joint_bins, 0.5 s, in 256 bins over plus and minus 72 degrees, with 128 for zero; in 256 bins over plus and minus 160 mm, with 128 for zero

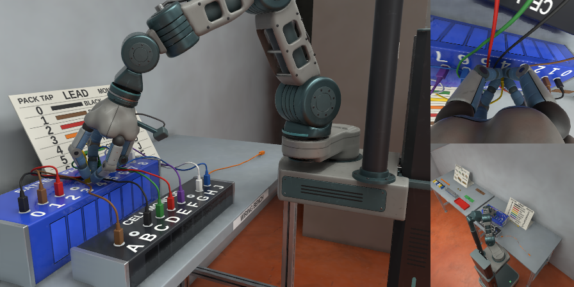R joints -78 25 20 103 15 35 -21, 441 490 126, 38 15 -91, 39 87 31, 5, tips 0 -7 156, 9 0 157, 0 17 155, -17 0 156. Torso joints 594. Base. Camera -119 1043 360, 45 -87 -23, -89 -46 -1

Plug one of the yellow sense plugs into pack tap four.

128 128 128 128 128 128 128 36 128 100 140 163 128 148 128 155 145 101 128 145 128 128 128 128
